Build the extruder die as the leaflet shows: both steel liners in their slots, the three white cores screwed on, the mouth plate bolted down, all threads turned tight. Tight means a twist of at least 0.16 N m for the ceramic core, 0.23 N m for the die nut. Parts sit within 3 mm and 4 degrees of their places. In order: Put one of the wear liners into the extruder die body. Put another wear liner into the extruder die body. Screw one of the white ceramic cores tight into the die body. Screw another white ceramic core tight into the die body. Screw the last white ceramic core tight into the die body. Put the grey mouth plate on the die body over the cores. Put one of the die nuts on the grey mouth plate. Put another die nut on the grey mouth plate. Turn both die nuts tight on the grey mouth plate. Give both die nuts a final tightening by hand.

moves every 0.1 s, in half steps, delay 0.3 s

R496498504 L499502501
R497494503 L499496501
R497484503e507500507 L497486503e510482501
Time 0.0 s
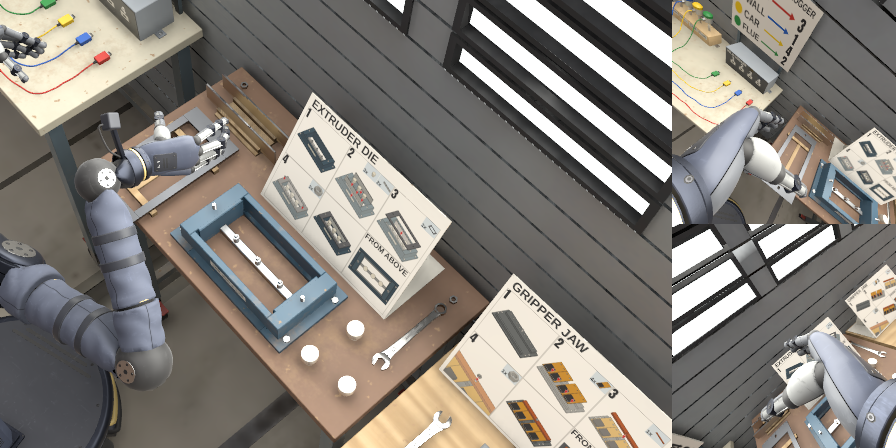C560 R454832488515539591599497485096t515488623i521606624m504606625r487607622l472604602e438862387 L367864544583552477494468405096t515512623i521394624m504394625r487393622l472396602e265867571

R497470503e508486508 L496472501e508468500
R497458503e503468503 L497460500e510458501
R497448503e497454497 L497450500e511450500
R497446503e500458500 L496450501e511450500
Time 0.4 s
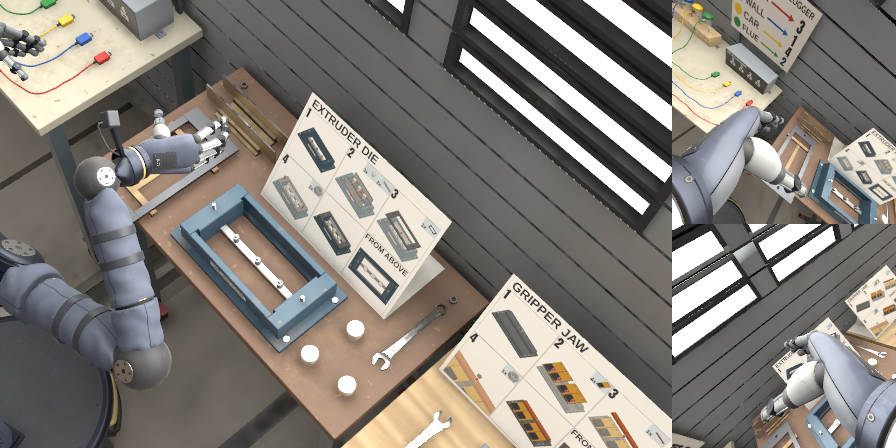C560 R454830488515539591599497485096t515488623i521606624m504606625r487607622l472604602e438860386 L367861544582552477494468405096t515512623i521394624m504394625r487393622l472396602e265866571

R496458504e507472507 L497462503e510456501
R496460504e508474506 L500462503e510456501
R499456504e507470504 L499458501e511452500
R499454504e507468504 L497456500e511452500
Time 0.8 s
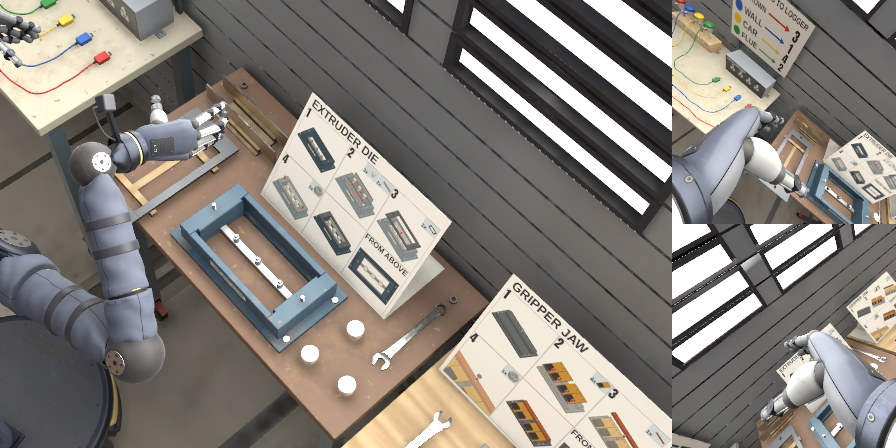C560 R454819488515539591599497485096t515488623i521606624m504606625r487607622l472604602e437849385 L367851544583552478494469405096t515512623i521394624m504394625r487393622l472396602e265856571

R497454503e508472506 L496458501e510454501
R496456501e508474506 L497458503e510454501
R496456504e508472506 L497458503e510452501
R496460504e513478510 L499464501e510454501
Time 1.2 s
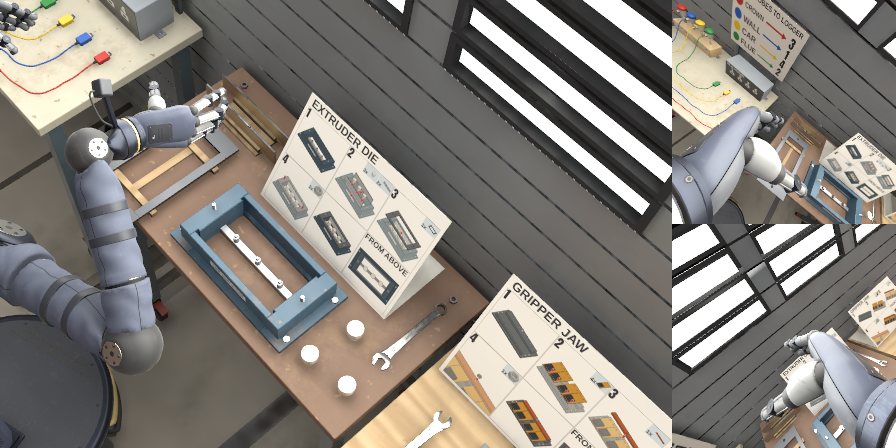C560 R454809488515539591599497485096t515488623i521606624m504606625r487607622l472604602e437837385 L367840544582552477494469405096t515512623i521394624m504394625r487393622l472396602e265845571

R497470503e520496517 L499474501e507464501
hold
L497498503
hold
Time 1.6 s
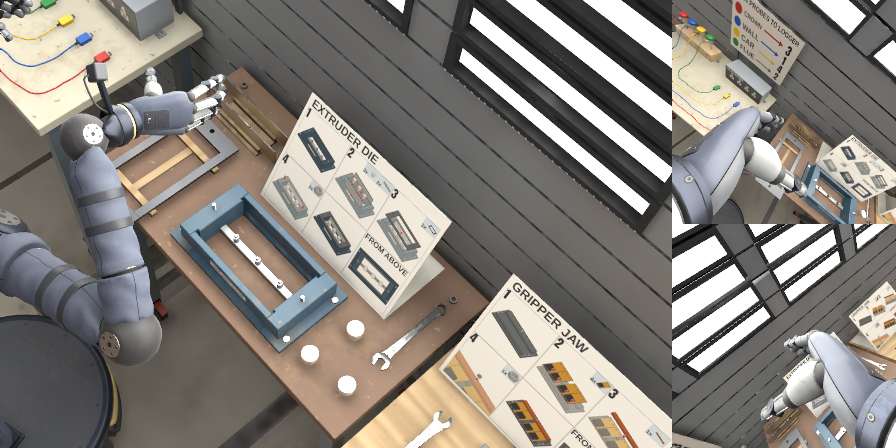C560 R453801488515539591599497485096t515488623i521606624m504606625r487607622l472604602e437830386 L367833544583552477494469405096t515512623i521394624m504394625r487393622l472396602e265838571

hold
hold
hold
B500500497
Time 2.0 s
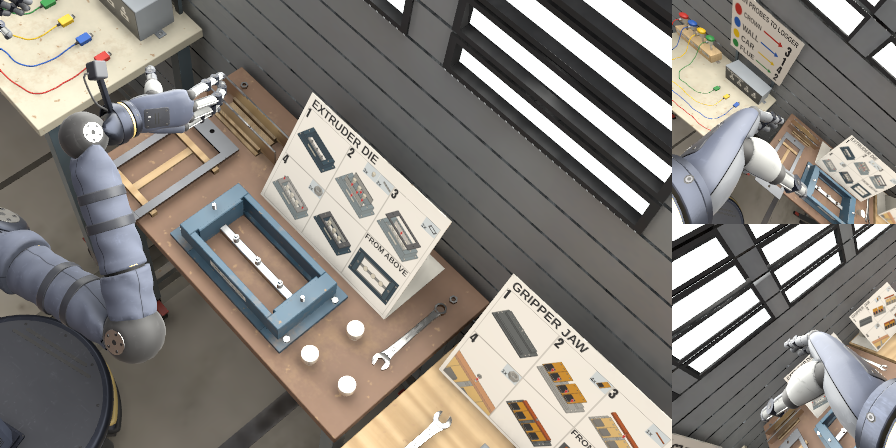C560 R454801488515539591599497485096t515488623i521606624m504606625r487607622l472604602e439830387 L367832544582552477494468405096t515512623i521394624m504394625r487393622l472396602e265836571

R499498504 B500500491
B500500483
B500500475
R501498499 L503500497 B500500468
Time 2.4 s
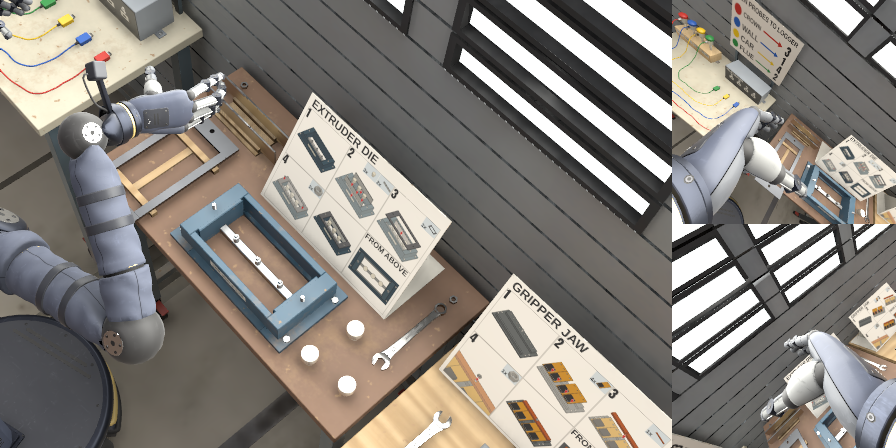C560 R454801487515539591599497485096t515488623i521606624m504606625r487607622l472604602e438830386 L368832544582552477493468405096t515512623i521394624m504394625r487393622l472396602e265836571

B500500461
R506500494 B500500454
B500500448
B500500441
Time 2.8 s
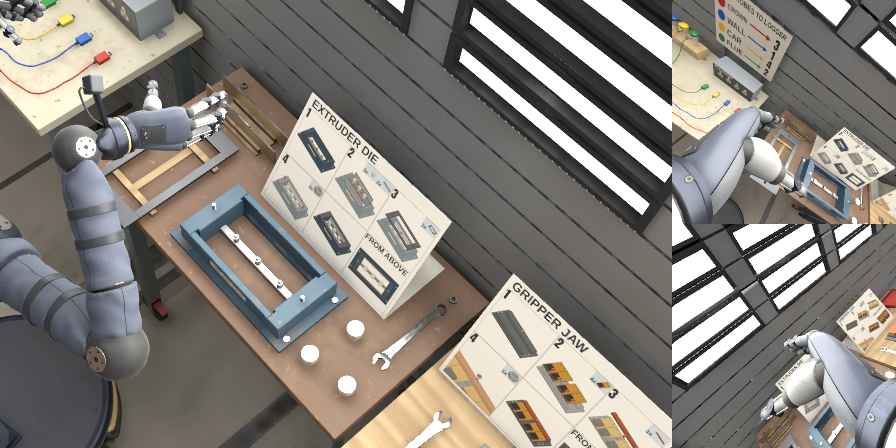C560 R457800475524539589597497475096t515488623i521606624m504606625r487607622l472604602e433832375 L377832539580552469484468406096t515512623i521394624m504394625r487393622l472396602e280835575

R480496503 L482500504 B499500432
B499500428
R453468549 B499500428
R463452548494508492500 L465506552494500497500 B500500426
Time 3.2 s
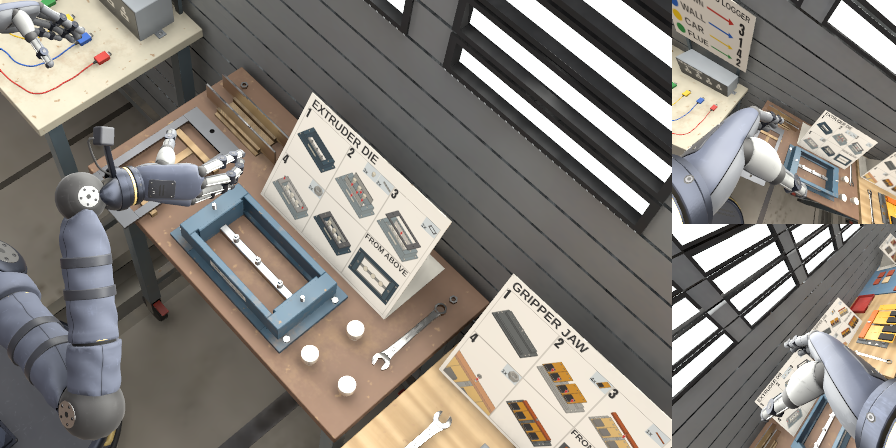C560 R465804443537538585592500460096t515488623i521606624m504606625r487607622l472604602e414824354 L397832521572554457469470410096t515512623i521394624m504394625r487393622l472396602e296837581

R486444517494518489500 B500500423
R510458484494522492500e542586497 B500500420
R525470455 L525496475 B501500418
R547512431510502504500 B501500416
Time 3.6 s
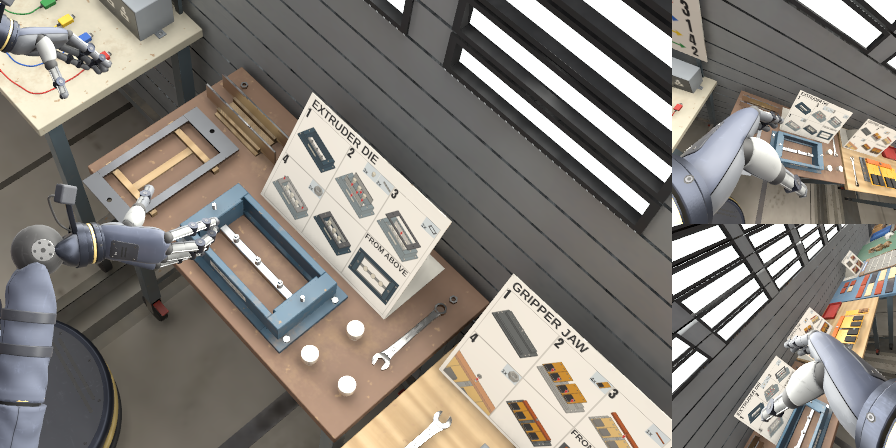C560 R453802421554539575582499442096t515488623i521606624m504606625r487607622l472604602e389819335 L405832510562551440449468420096t515512623i521394624m504394625r487393622l472396602e322839583

R544536425508496506500 L535504422 B501500414
R513532431 B500500415
R473512456 B500500418
B499500420
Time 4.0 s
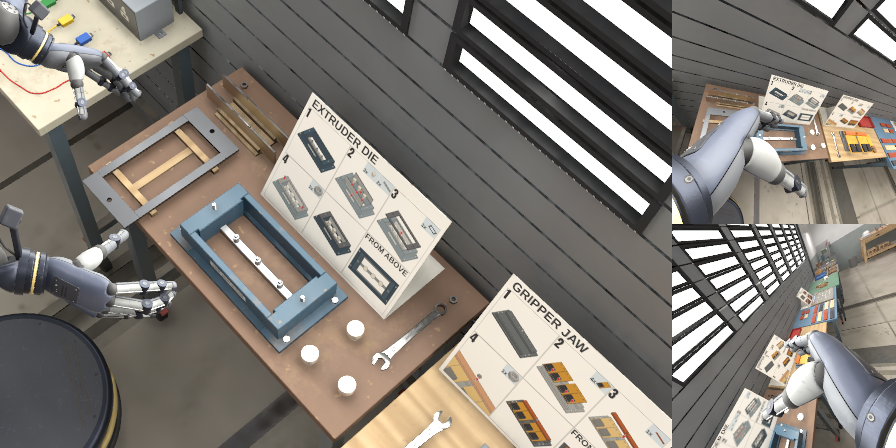C560 R448799387573540555561496421096t515488623i521606624m504606625r487607622l472604602e368836318 L423833486544551426431467436096t515512623i521394624m504394625r487393622l472396602e368834568

B499500423
R493484569 B499500426
B500500431
R541486538 B501500436
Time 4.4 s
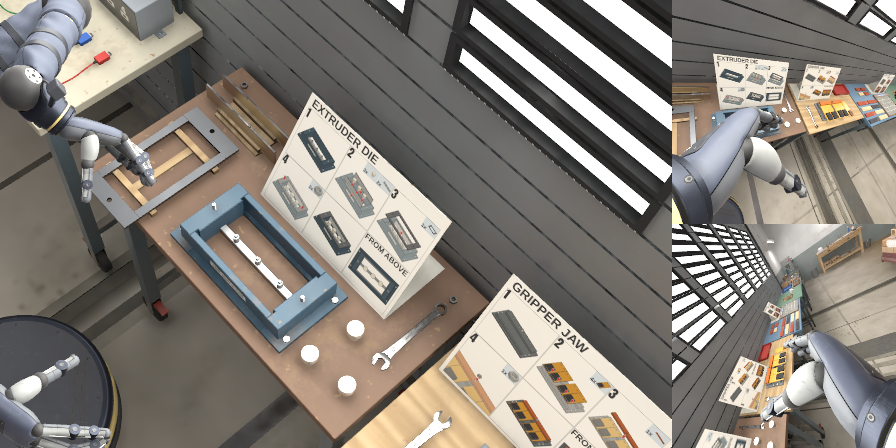C560 R426802347584537541544499410096t515488623i521606624m504606625r487607622l472604602e342833310 L424831449528554420418470452096t515512623i521394624m504394625r487393622l472396602e387835559

R525482503 B501500441
B501500443
B501499447
R462510453 B501499454
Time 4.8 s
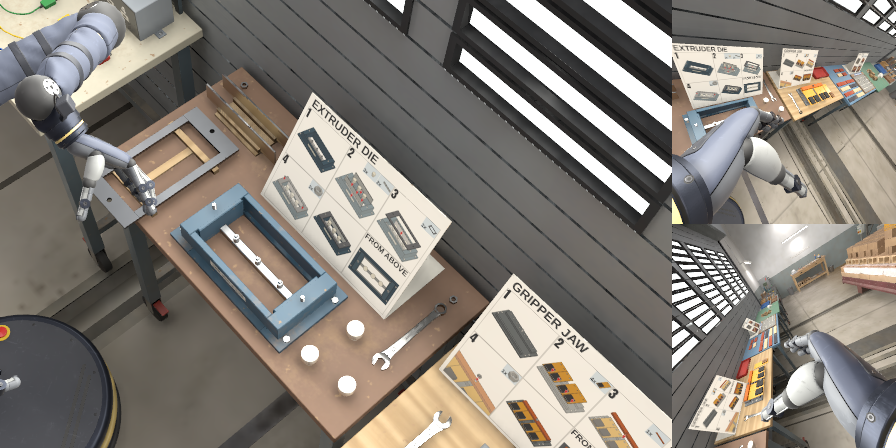C560 R409800340589540521525495403096t515488623i521606624m504606625r487607622l472604602e307823311 L428833440511550414411467469096t515512623i521394624m504394625r487393622l472396602e405838546

R472512475 L479494482 B500498463
B499498472
R510498538 B499498480
L503504545 B499498487
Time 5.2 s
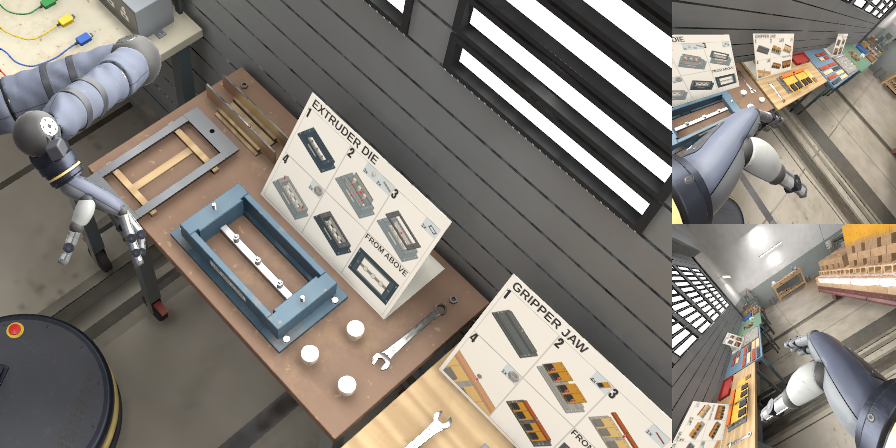C560 R389800319592538508510498400096t515488623i521606624m504606625r487607622l472604602e291833310 L422832416498553415406469483096t515512623i521394624m504394625r487393622l472396602e423834524

R489488540 B499498494
B504498499
L484494484501500499500 B513498500
B524498503
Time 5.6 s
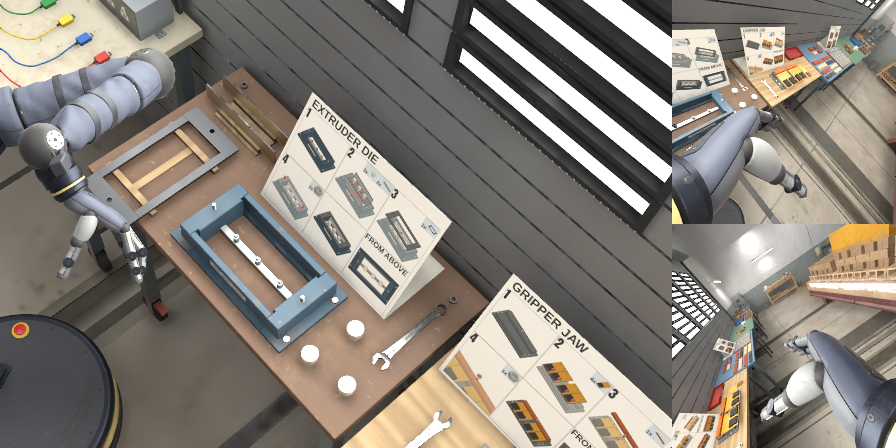C560 R385801318592539502504496400096t515488623i521606624m504606625r487607622l472604602e281832312 L424833414493552415406468488096t515512623i521394624m504394625r487393622l472396602e427835522

R499526448506500503500 B535499508
R510524462 L518510470 B545499513
B552500512
R528490542 B559500511
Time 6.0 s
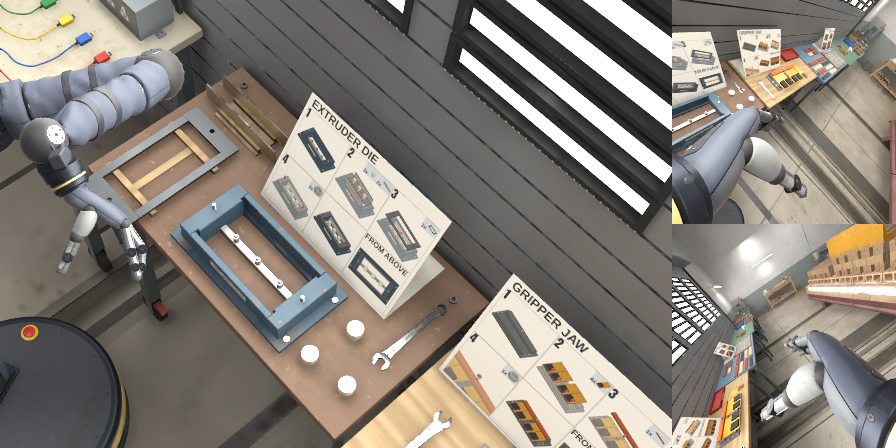C560 R384799316593538500502496400096t515488623i521606624m504606625r487607622l472604602e286837309 L425831410492551415405469490096t515512623i521394624m504394625r487393622l472396602e435833512

R535486550 B564501511
B567501509
R521476527496502499500 B567502507
R508478506 B565502506
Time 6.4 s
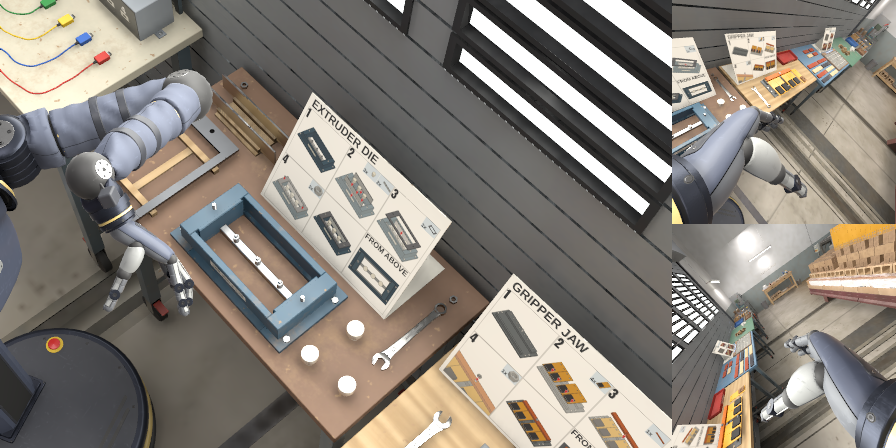C560 R406802302592538503503499400096t515488623i521606624m504606625r487607622l472604602e302827305 L447831397492553415405469489096t515512623i521394624m504394625r487393622l472396602e454837510

B562502505
B558502503
R476534417 B551502501
R465528436506500497500 B542502499
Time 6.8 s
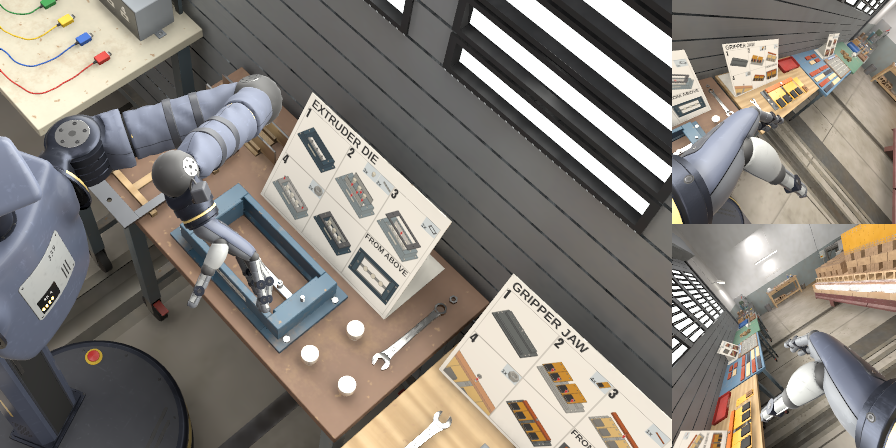C560 R440796306592540501503494400096t515488623i521606624m504606625r487607622l472604602e330827295 L479832400492550413406467490096t515512623i521394624m504394625r487393622l472396602e481836499

R462508476 B532502498
B523502499
R497488548 B512502498
R527494544 B503502500
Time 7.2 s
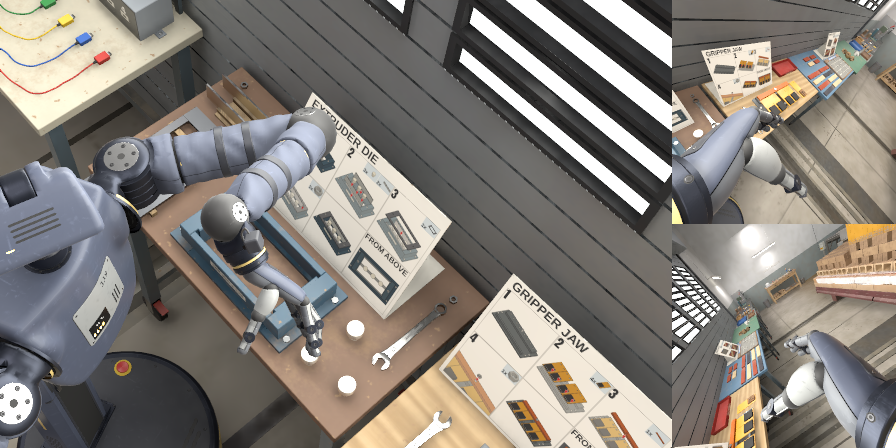C560 R459802285592540503504499400096t515488623i521606624m504606625r487607622l472604602e359839282 L497833380493553416406469488096t515512623i521394624m504394625r487393622l472396602e504833483

B499502507
R520502494 B499502518
B499502528
L489498483 B499502537
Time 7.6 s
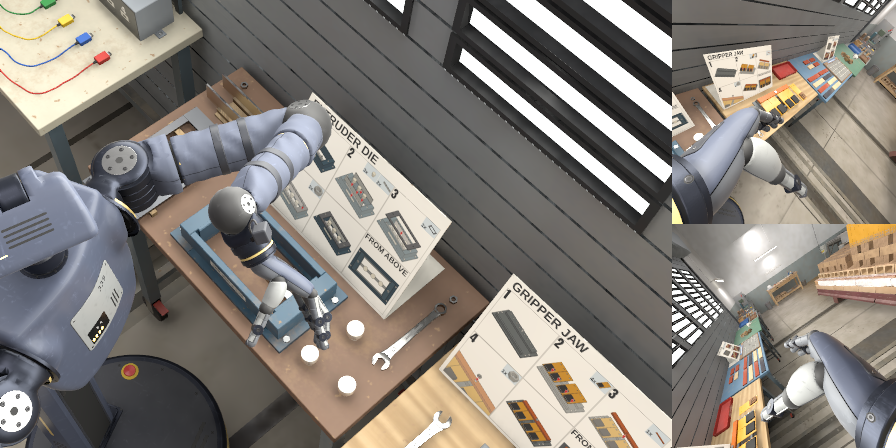C560 R463799292592539503505496400096t515488623i521606624m504606625r487607622l472604602e361830283 L502832387494551414406468488096t515512623i521394624m504394625r487393622l472396602e508836489

R503498503 B500502546
B500502554
B500502560
R508502503500500500500 L507504501 B500502565
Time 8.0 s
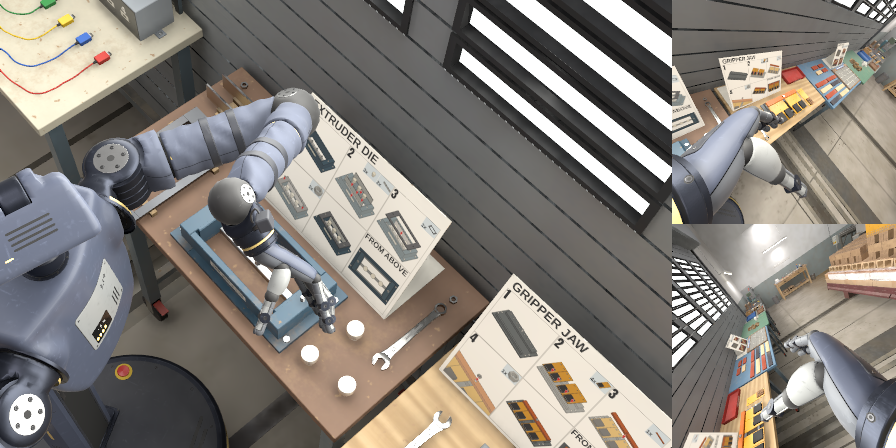C560 R472801293592539511513498401096t515488623i521606624m504606625r487607622l472604602e370830282 L502831392501552415407469479096t515512623i521394624m504394625r487393622l472396602e503836496

B500502570
B499502575
L484496473501500499500 B499502578
R483506472 L487496479 B499502581
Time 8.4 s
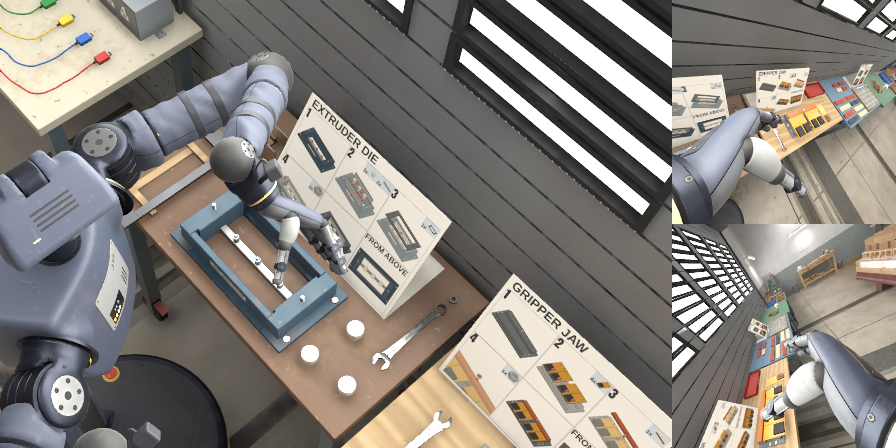C560 R498800316587540527532496405096t515488623i521606624m504606625r487607622l472604602e395831279 L508832418517551416413468463096t515512623i521394624m504394625r487393622l472396602e487836514

R492506480501500499500 B499502581
R500508489 B499502581
R504510496 B499502580
B499502577
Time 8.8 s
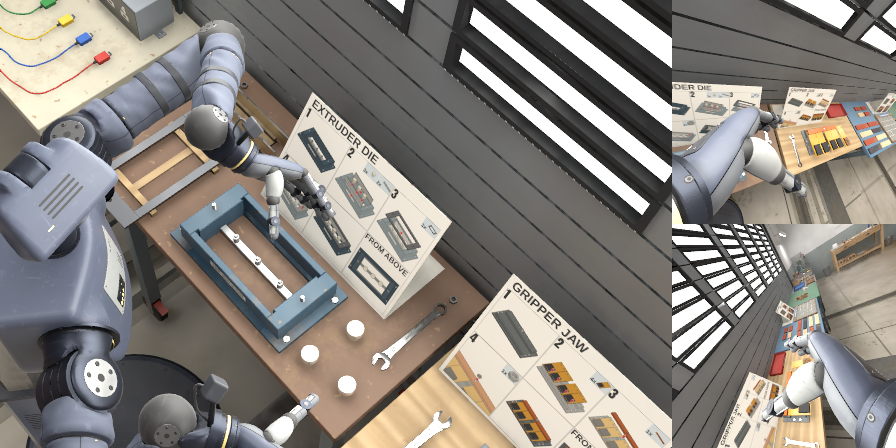C560 R517799340578539548554497416096t515488623i521606624m504606625r487607622l472604602e432836283 L502831441537552423424469443096t515512623i521394624m504394625r487393622l472396602e465834530

R504504507 B499502573
R503500508 L503504506 B499502568
B498502563
B498502558
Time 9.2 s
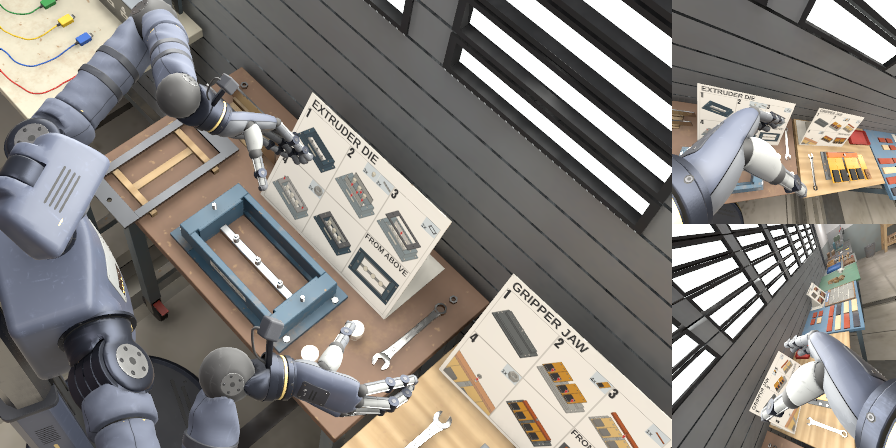C560 R533800371565539566572497431096t515488623i521606624m504606625r487607622l472604602e462835296 L495832467554552434440469426096t515512623i521394624m504394625r487393622l472396602e433835545

B498502551
R509510472 B498502542
R509512466 L510500479 B498502533
R504510470 B499503525
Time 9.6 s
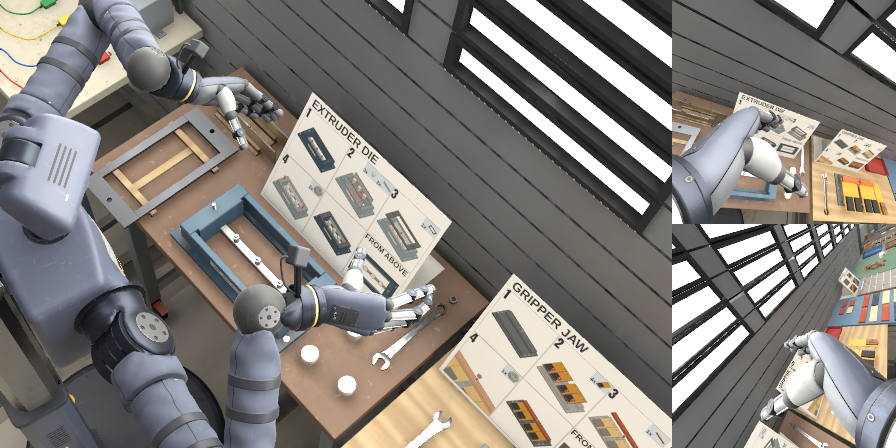C560 R538799404550540577585496447096t515488623i521606624m504606625r487607622l472604602e490837315 L482832489567551446456468416096t515512623i521394624m504394625r487393622l472396602e405834550

R503506480500502500500 B499503516
R503508486e473462482 L504502504
Re475462483 L504502499
hold
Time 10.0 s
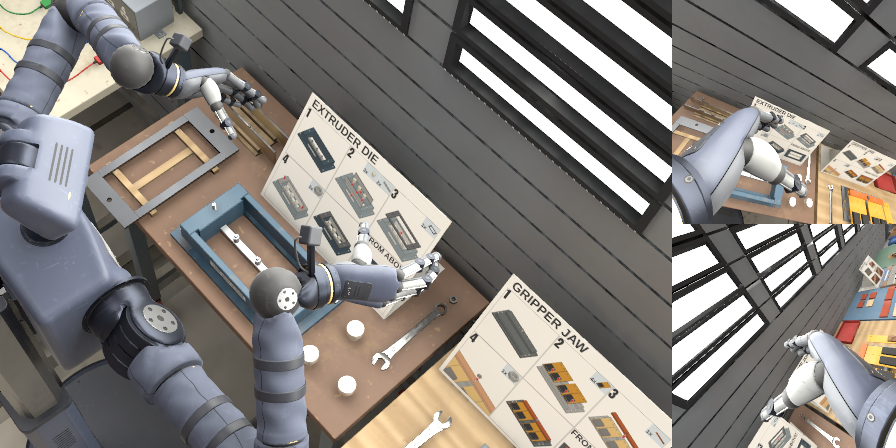C560 R540800412543539581589497454096t515488623i521606624m504606625r487607622l472604602e499840323 L477832492571552452463469413096t515512623i521394624m504394625r487393622l472396602e396834550

R506508477
R503506483501502499500
R501506487
hold
